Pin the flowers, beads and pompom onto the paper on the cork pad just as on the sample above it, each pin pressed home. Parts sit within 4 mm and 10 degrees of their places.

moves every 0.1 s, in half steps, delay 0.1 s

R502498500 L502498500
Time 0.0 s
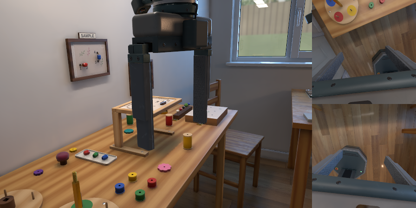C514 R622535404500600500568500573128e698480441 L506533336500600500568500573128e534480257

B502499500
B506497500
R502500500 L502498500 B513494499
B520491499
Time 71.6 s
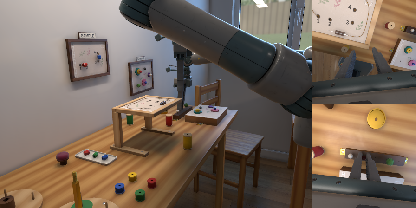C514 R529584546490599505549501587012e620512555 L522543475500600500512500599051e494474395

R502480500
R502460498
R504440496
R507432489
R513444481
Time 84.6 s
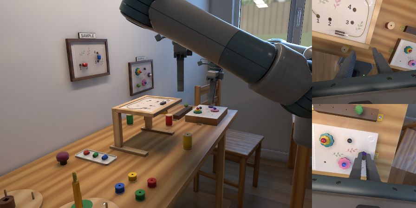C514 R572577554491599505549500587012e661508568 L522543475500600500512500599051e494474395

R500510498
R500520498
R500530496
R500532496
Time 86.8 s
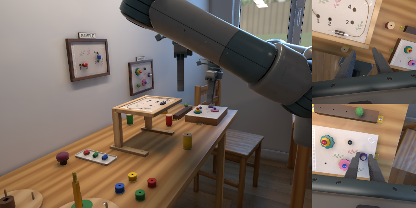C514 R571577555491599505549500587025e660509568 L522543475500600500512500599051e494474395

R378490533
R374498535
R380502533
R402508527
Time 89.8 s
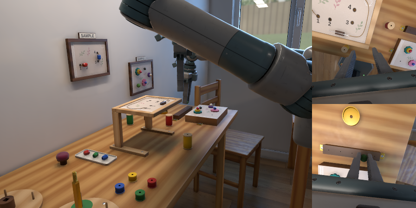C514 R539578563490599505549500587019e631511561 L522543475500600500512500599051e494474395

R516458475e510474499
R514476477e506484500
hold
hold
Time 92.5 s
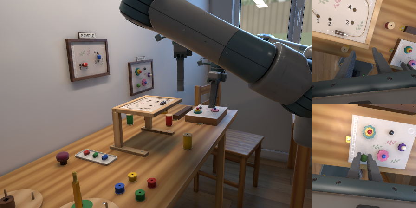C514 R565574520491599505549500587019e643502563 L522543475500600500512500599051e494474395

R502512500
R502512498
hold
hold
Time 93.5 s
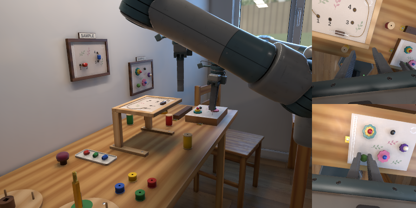C514 R566577521491599505549500587019e642504564 L522543475500600500512500599051e494474395

R500530498
R500534498
R500532498
R500530498
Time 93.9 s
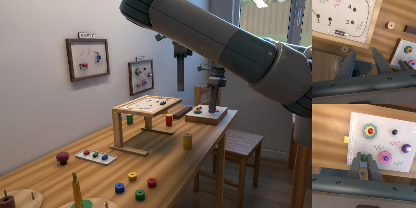C514 R565581520491599506549500587019e642506564 L523543475500600500512500599051e494474395

hold
hold
hold
R502506498
R502500498498498500513
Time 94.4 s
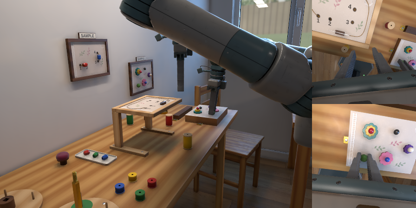C514 R565583520491599506549500587019e641507564 L522543475500600500512500599051e494474395

hold
hold
hold
hold
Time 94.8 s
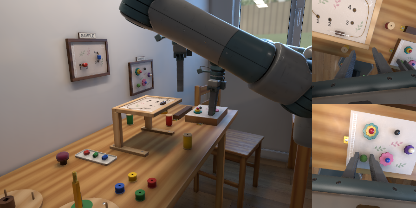C514 R565583520491599505549500587032e641508564 L522543476500600500512500599051e494474395

hold
hold
R502476500
R500452500e502468494
R495418508500500498500
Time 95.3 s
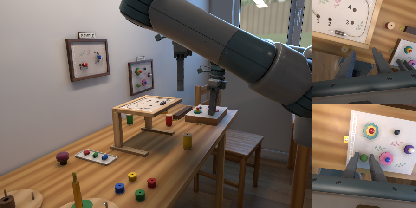C514 R565583520491599505548500587032e642508564 L522543475500600500512500599051e494474395

R487396519500500496528
R476386534498500494500
R465386549495500490500
R460390555493500490500
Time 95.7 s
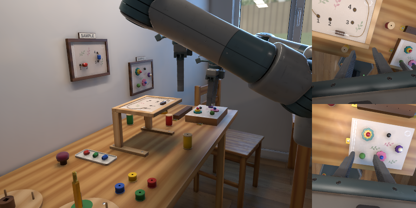C514 R564569523492600504549500587060e642499563 L522543475500600500512500599051e494474395

R460396555493500488500
R467412546
R475434536498500494500e472470480
R485460521
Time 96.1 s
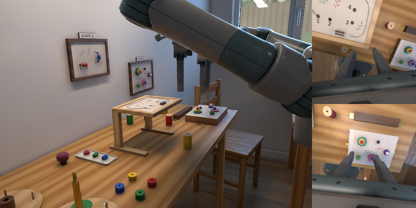C514 R557553531498600500549501587060e638493559 L522543475500600500512500599051e494474395

R493478511500500498500
hold
hold
hold
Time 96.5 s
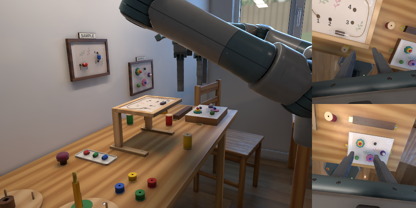C514 R555548534500600500549500587060e637490558 L522543475500600500512500599051e494474395

hold
hold
hold
hold
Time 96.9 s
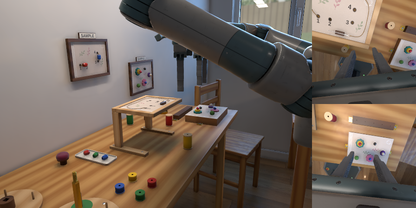C514 R555548534500600500549500587060e636490558 L522543475500600500512500599051e494474395

hold
hold
hold
hold
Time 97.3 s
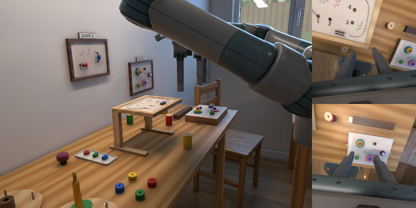C514 R555548534500600500549500587060e637490558 L522543475500600500512500599051e494474395

done
